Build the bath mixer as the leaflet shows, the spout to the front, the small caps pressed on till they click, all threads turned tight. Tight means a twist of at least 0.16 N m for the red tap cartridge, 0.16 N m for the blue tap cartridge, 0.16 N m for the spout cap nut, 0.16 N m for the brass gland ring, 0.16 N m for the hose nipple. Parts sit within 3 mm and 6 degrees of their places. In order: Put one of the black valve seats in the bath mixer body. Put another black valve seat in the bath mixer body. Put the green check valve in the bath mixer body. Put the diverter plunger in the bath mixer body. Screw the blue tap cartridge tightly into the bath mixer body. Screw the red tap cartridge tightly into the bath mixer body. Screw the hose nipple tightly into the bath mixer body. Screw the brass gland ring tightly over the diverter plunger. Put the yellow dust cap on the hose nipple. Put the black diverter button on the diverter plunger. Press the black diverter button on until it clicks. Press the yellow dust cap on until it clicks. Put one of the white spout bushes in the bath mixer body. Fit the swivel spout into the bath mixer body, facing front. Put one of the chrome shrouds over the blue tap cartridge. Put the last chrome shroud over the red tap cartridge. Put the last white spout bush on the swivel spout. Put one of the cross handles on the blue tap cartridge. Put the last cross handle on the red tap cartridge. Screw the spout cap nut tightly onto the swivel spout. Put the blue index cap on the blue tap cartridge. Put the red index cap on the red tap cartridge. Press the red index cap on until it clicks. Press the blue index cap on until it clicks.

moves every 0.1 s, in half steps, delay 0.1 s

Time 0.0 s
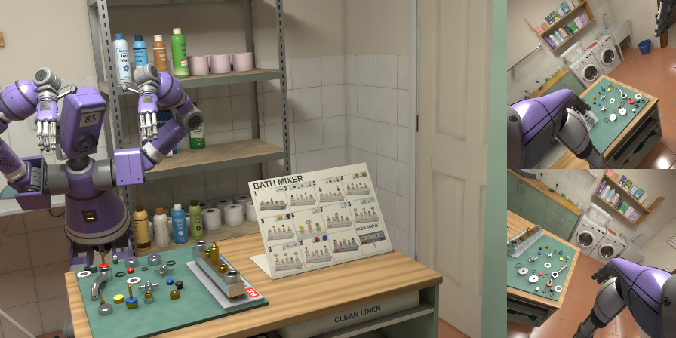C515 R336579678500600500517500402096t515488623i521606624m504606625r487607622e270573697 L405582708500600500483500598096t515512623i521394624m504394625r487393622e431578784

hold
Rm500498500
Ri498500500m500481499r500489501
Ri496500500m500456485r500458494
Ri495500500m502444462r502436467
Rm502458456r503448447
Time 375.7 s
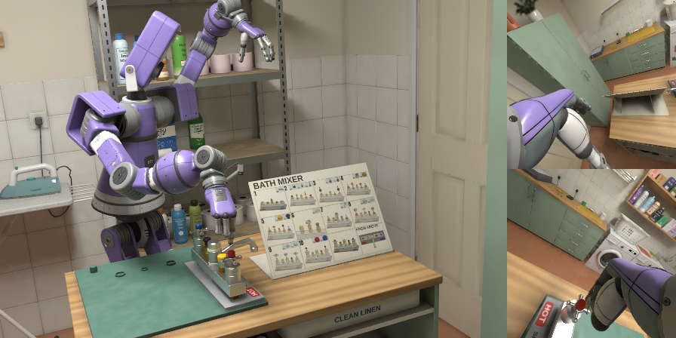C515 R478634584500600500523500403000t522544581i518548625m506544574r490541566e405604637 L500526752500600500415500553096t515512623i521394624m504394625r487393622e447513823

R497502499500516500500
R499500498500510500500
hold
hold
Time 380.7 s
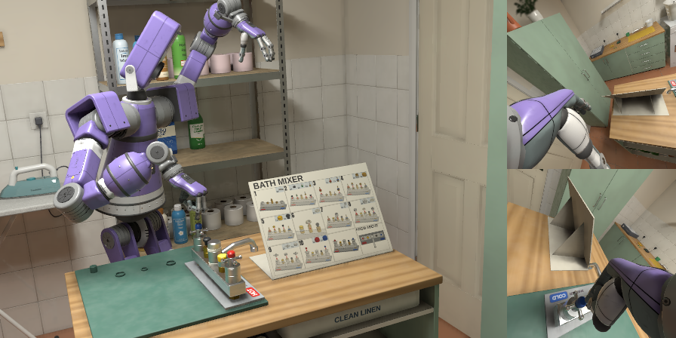C515 R450636640498600499594502467000t521544580i518548625m506544574r490541566e361617635 L500526752500600500415500553096t515512623i521394624m504394625r487393622e447513823

R498518501
R498514501502500499500
R497518502i499501500
R496522500503500501500
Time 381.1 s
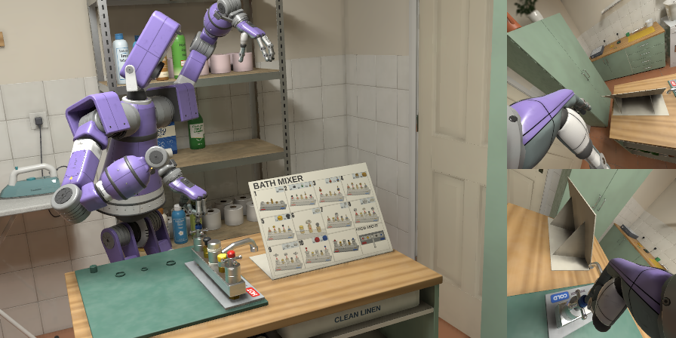C515 R450638640500600499594500467000t521544580i518547624m506544574r490541566e359618636 L500526753500600500415500553096t515512623i521394624m504394625r487393622e447513824

R494524501
R494526501
R494526501i499502501
R494528501500500504500i499505502
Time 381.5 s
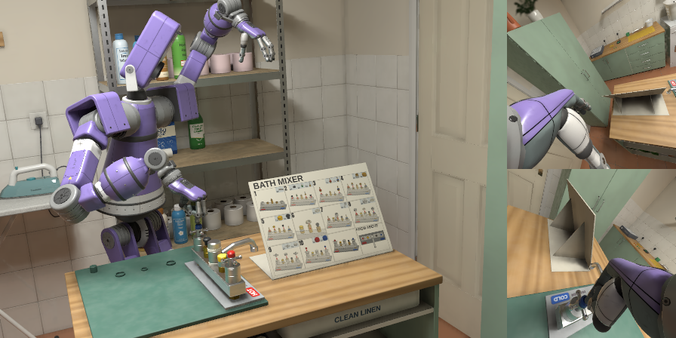C515 R450639640502600500594498467000t521544580i518545623m506544574r490541566e357619636 L500526753500600500415500553096t515512623i521394624m504394625r487393622e447513823

Ri499506502
R492528502i499505502
hold
Ri499506502
hold
R494520501
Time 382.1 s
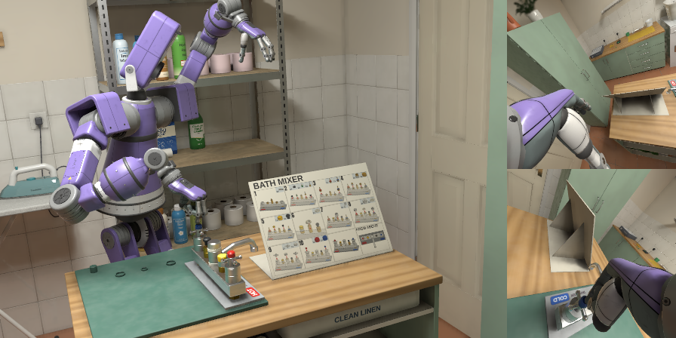C515 R450639640502600500594498467000t521544580i518545624m506544574r490541566e357619636 L500526753500600500415500553096t515512623i521394624m504394625r487393622e447513823

R496512500i498507502
R499506498501500506500
R501496497i499506502
R501482497499500503500
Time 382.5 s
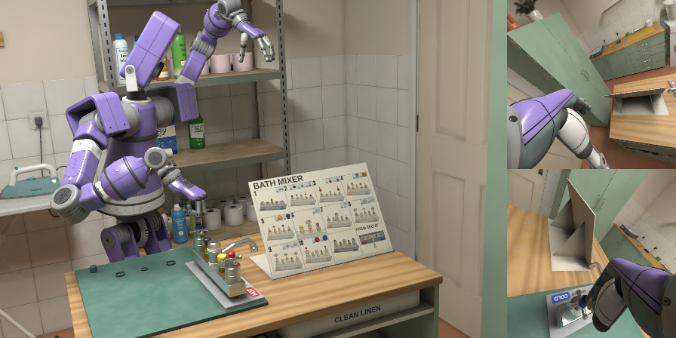C515 R450638640500600501594500467000t521544580i517547624m506544574r490541566e358618636 L500526753500600500415500553096t515512623i521394624m504394625r487393622e447513823

R500466500499500503500i500502500
R498448501i500497499
R499438503i501496499
R498440501
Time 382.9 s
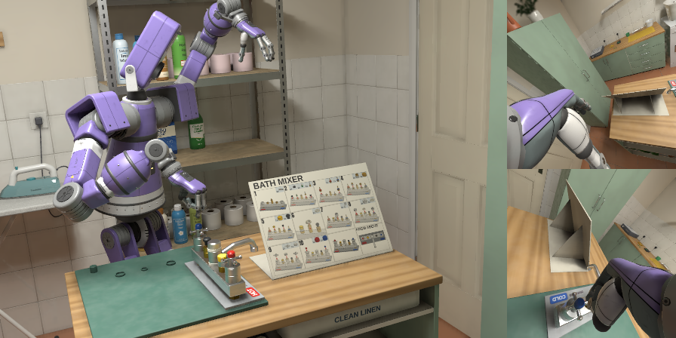C515 R450631640498600500594502467000t521544580i517551625m506544574r490541566e362616634 L500526753500600500415500553096t515512623i521394624m504394625r487393622e447513823

R498454501
R498466501
R498480501
R498492501
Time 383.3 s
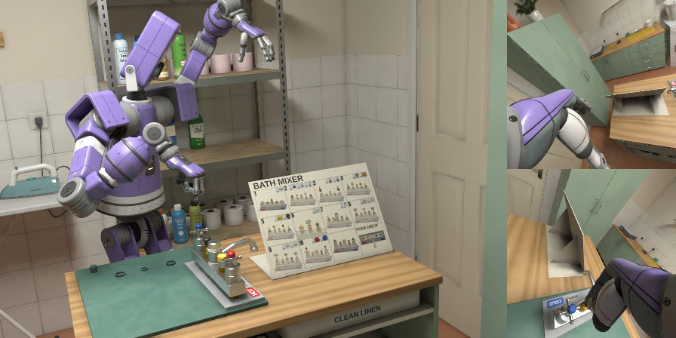C515 R450620640498600500594502467000t521544580i518548625m506544574r490541566e367612631 L500526753500600500415500553096t515512623i521394624m504394625r487393622e447513823

R500496500
hold
hold
hold
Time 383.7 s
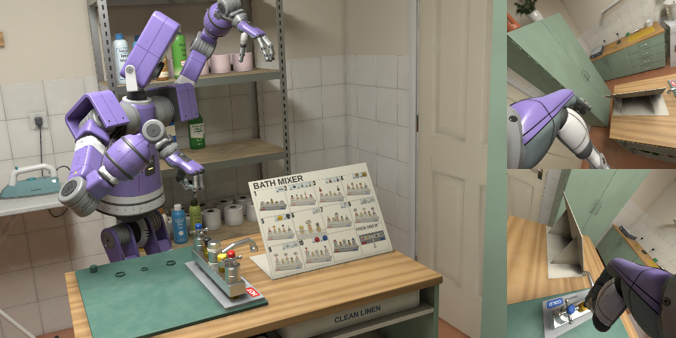C515 R449619641498600500594502467000t521544580i518548625m506544574r490541566e367612630 L500526753500600500415500553096t515512623i521394624m504394625r487393622e447513823

hold
hold
R500502500
hold
R500502500
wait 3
Rt500500507i499508502m500499504r500499501
Rt498492529i499525504m500502520r500498513
Rt496468543i501545503m498523542r498510539
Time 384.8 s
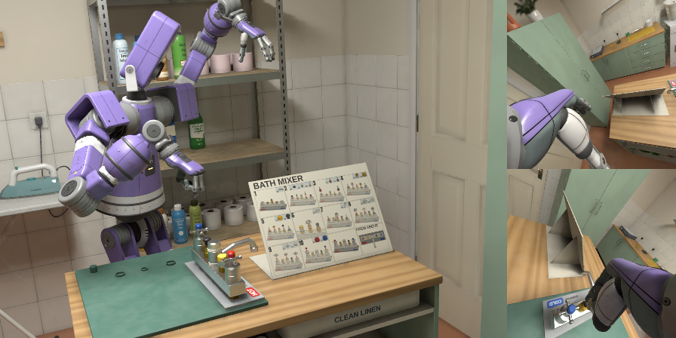C515 R449619641498600500594502467000t521544584i517551626m506543577r490540567e367612631 L500526752500600500415500553096t515512623i521394624m504394625r487393622e447513823

Rt495449535i503545500m498555545r497547553
Rt496454516i504538496m499553530r496564541
Rt498471500m500536509r499549518
Rt499488497m500517499r501522501
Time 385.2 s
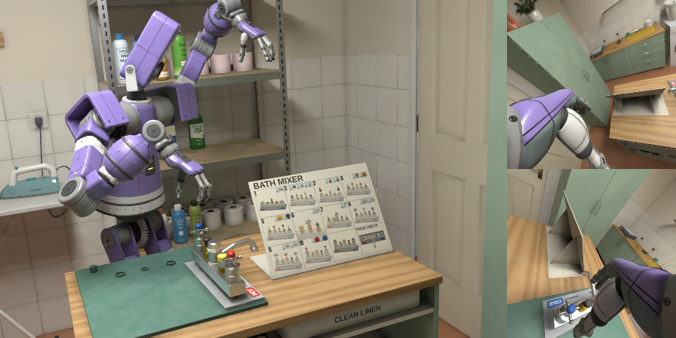C515 R449619641498600500594502467087t516495625i520600626m504594626r487589624e367612631 L500526752500600500415500553096t515512623i521394624m504394625r487393622e447513823

Ri501503499m500509499r501511498
Rm500506500
hold
hold
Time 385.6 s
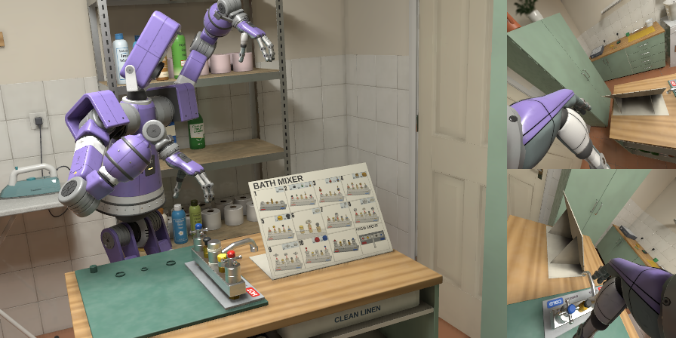C515 R449619641498600500594502467096t515488623i521606624m504606625r488605622e367612631 L500526752500600500415500553096t515512623i521394624m504394625r487393622e447513823

hold
Rr500501500
hold
hold
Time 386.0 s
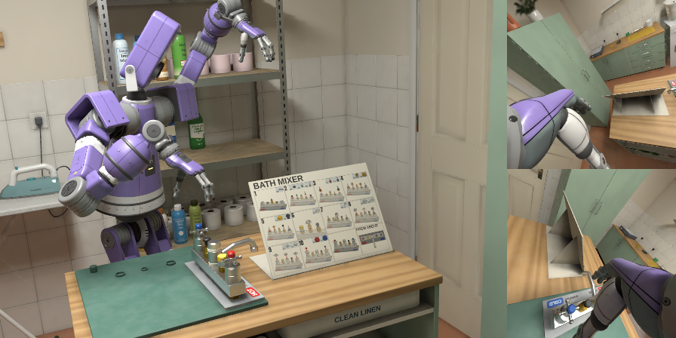C515 R449619641498600500594502467096t515488623i521606624m504606625r487607622e367612631 L500526752500600500415500553096t515512623i521394624m504394625r487393622e447513823

hold
hold
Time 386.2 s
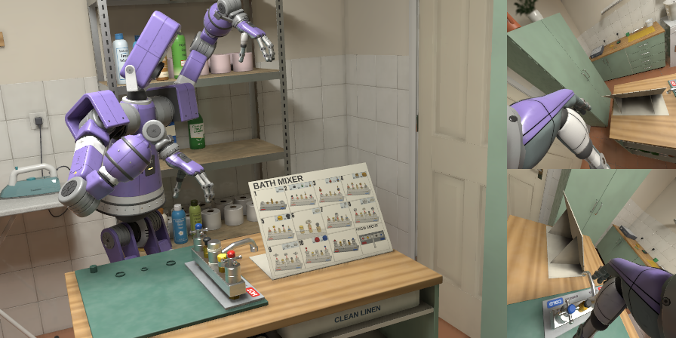C515 R449619641498600500594502467096t515488623i521606624m504606625r487607622e367612631 L500526752500600500415500553096t515512623i521394624m504394625r487393622e447513823

hold
hold
hold
hold
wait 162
done
